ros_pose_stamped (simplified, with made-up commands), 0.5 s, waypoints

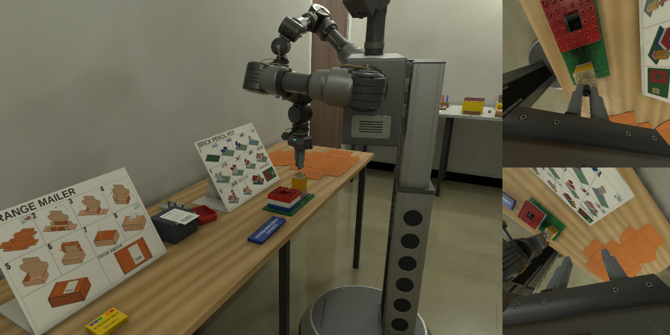R 420 -238 399, 0 0 -100, 64 -77 0, 55. L 308 -74 147, 0 1 -100, 70 -72 0, 14. Base. Camera 70 1379 633, 28 -91 -32, -96 -28 -3
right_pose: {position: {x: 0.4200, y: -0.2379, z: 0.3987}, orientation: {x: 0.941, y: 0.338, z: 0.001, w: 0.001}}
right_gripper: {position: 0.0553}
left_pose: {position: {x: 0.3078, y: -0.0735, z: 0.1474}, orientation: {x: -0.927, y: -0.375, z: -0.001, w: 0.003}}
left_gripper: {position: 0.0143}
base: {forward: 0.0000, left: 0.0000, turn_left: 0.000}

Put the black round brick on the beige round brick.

right_pose: {position: {x: 0.4201, y: -0.2376, z: 0.3987}, orientation: {x: 0.941, y: 0.338, z: 0.001, w: 0.001}}
left_pose: {position: {x: 0.3081, y: -0.0738, z: 0.1369}, orientation: {x: -0.927, y: -0.375, z: -0.001, w: 0.003}}
left_gripper: {position: 0.0000}
